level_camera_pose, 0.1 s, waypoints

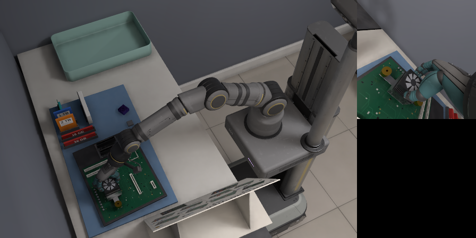R -269 1293 647, 0 100 0, -89 0 -45, 46, tips 13 10 104, 20 68 105, 6 68 105. Base. Camera 1398, -2 81 58, 100 2 0
R433823412500600500411500455046t500500500i500500500m500500500 B500500500

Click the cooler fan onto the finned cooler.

R433824412501600499411500454031t501509499i499495499m500494499
